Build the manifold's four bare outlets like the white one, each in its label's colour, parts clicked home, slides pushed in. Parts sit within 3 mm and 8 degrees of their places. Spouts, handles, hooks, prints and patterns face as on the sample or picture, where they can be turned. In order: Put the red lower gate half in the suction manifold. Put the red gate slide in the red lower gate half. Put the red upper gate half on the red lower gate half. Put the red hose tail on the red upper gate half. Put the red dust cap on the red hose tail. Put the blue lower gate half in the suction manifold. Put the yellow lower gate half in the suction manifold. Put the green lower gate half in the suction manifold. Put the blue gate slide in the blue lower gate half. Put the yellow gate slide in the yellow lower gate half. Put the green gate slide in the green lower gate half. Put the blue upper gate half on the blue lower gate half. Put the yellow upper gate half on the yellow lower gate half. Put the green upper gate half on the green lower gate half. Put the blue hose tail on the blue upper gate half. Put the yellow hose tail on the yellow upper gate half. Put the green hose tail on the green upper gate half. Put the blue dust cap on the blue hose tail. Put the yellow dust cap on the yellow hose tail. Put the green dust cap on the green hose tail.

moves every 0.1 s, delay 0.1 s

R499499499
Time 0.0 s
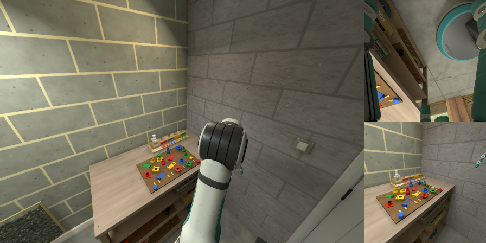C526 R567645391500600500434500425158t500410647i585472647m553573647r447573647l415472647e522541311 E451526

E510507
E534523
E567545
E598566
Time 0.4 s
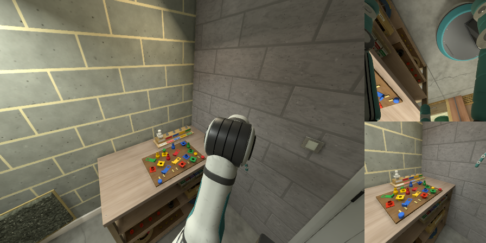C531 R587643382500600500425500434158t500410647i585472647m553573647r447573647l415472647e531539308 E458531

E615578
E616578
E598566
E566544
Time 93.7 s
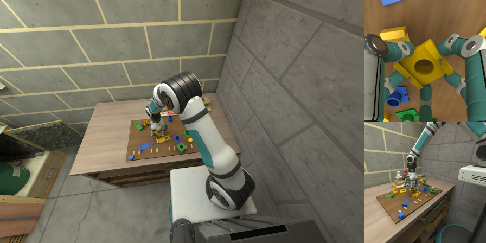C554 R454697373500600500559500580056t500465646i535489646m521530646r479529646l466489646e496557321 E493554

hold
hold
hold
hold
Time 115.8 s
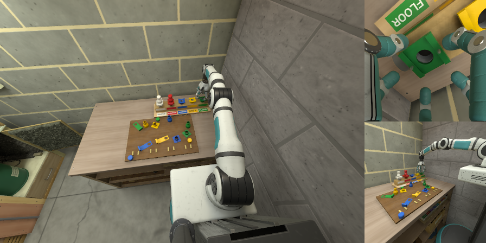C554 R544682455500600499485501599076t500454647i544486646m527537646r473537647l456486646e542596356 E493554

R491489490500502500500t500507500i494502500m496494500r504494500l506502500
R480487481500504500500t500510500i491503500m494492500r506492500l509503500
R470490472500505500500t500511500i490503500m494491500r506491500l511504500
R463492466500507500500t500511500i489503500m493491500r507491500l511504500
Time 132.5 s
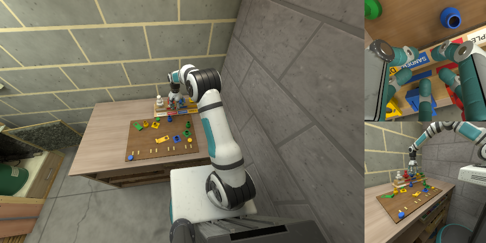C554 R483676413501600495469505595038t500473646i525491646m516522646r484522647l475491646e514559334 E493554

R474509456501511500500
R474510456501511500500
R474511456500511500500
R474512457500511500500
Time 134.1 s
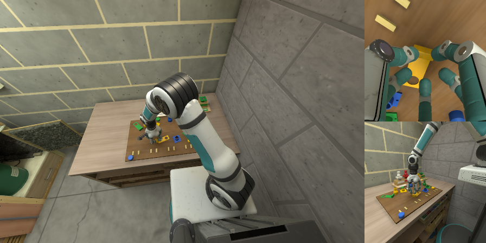C554 R449697359500600500518500598038t500473646i525491646m516522646r484522647l475491646e494554315 E493554

R501510500i501500500l499500500
R502521500
R502523500
R501519500
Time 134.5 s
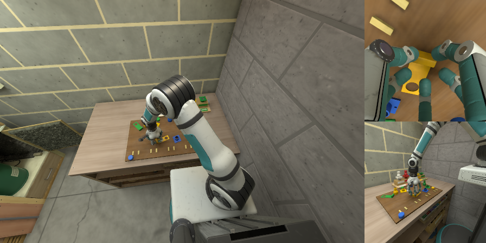C554 R449704359500600500518500598038t500473646i526491646m516522646r484522647l474491646e491558318 E493554

R501511499
hold
hold
hold
hold
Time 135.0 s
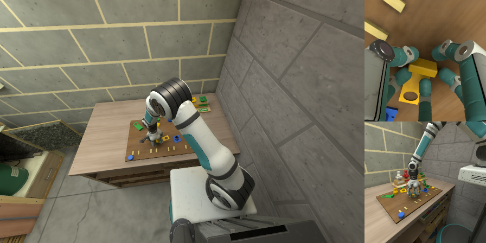C554 R449707359500600500518500598038t500473646i526491646m516522646r484522647l474491646e490560319 E493554

Rt500503500i497501500m498498500r502497500l502501500
Rt500504500i496502500m498497500r503496500l504502500
Rt500504500m498497500r503496500
Rt500504500i496502500m497496500r503496500l504501500
Rt500504500i496501500r503496500l504501500
Rt500504500i496501500m497496500r503496500l504501500
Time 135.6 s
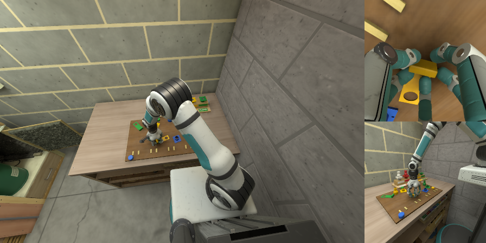C554 R449707359500600500518500598028t500478646i522493646m513519647r487517647l478493646e490560319 E493554

Rt500499500i495501500m500501500r503496500l499500500
Ri495501500r503496500l499500500
Ri495502500r504495500
Ri495502500r504495500
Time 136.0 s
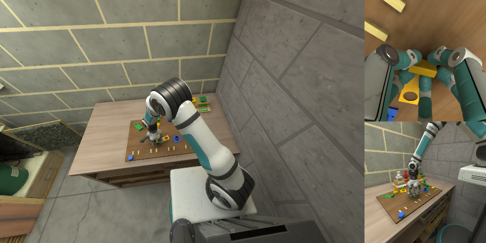C554 R449707359500600500518500598025t500478647i517494647m513519647r491513647l477493647e490560319 E493554

Ri495502500r504495500
Ri495502500r504495499
Rt500503498i496502497m498496498r503495496l505501498
Rt500508497i489504493m493490495r508490492l512503495
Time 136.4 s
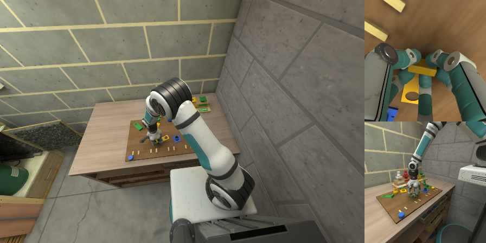C554 R449707359500600500518500598022t500477647i513495648m513519647r493509648l477493647e490560319 E493554

Rt500512494i483506488m490485491r511485487l517505491
Rt500512494i483506488r512485487l515504492
R501494499i484508489r513486488l512501494
R501487499t500506497i490508493m496495497r510492493l506498497
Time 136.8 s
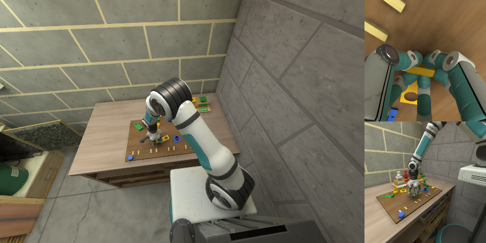C554 R449707359500600500518500598015t500481645i510494645m510514644r492507646l483497644e491560318 E493554

R506478505500497500500
R514470515500492500500r511492492l507497497
R523467525500488500500i491508493r512491491
R529469531500486500500
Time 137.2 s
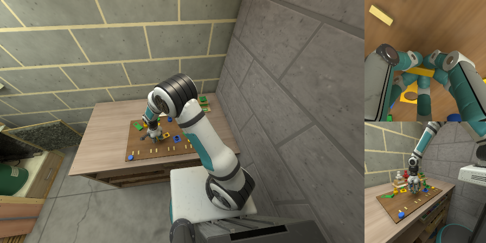C554 R453697364500600500510500600016t500481645i511494646m510514645r492507646l482496644e498553318 E493554

R532473535500484500500t500507497i490509493m495493496r513491491l508497497
R533476537500484499500t500508496i488510492m494492495r514490490l510497496
R534478538500483499500t500510495i487510490m493491493r515488488l512497494
R535479538500483500500i486511490m492490493l513497494
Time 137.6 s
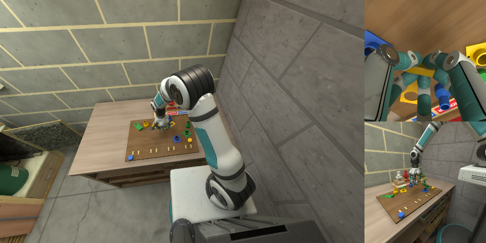C554 R467685380500600500486500599015t500481645i511494646m510514645r492507646l483496644e508550321 E493554

R535481538500483500500r516488488
R535483539501483499500r515489489
R536484539501483499500
R536485539500482500500i486512490l512496495
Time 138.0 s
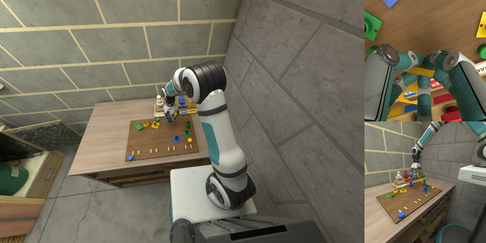C554 R482678397500600500461500592015t500481645i511494645m510514644r492507646l483496644e516550326 E493554

R536486539500482500500
R536488540501483500500
R536489540501483500500i487512490r516489489l512495495
R537492540500482500500
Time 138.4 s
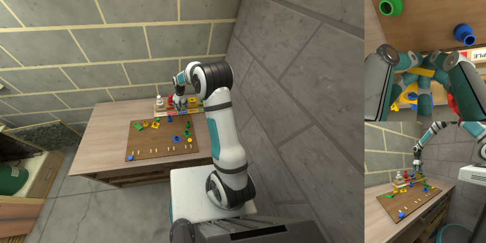C554 R498672415500600500437500578015t500481645i511495646m510514644r492507646l483496644e523555334 E493554

R537495540500482500500
R537499540501482500500
R534506537501483499500m492489493r517490488l512494495
R529514531501486499500
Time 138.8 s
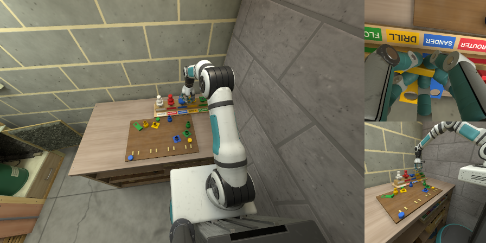C554 R514671433500600500418500558015t500481645i511495646m510514644r492507646l483496644e529567343 E493554

R520518522501490500500
R511516511501494500500
R504511503t500508495i490512492m493491494r516492490l509492496
Rt500507496i493511494m495493495r514494492l507493497
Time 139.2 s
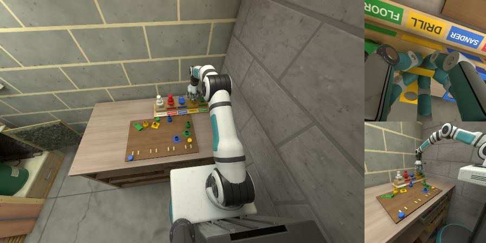C554 R521679441500600500411500546015t500481645i511495646m510514644r493507646l483496645e531575348 E493554

Ri492511493
Ri491511493r515493491l507493498
R501499499
R500501499500501500500
